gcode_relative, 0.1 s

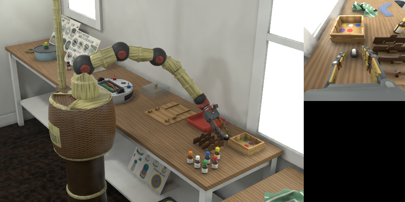R 739 -465 30, 10 -80 -59, -99 -12 0, 54. Base. Camera -1013 -2258 1400, 51 75 -42, 83 -56 0

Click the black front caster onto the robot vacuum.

G91 G1 X1.0 Y-0.6 Z-0.1 A-0.3 B-0.2 C-0.1 S53.7
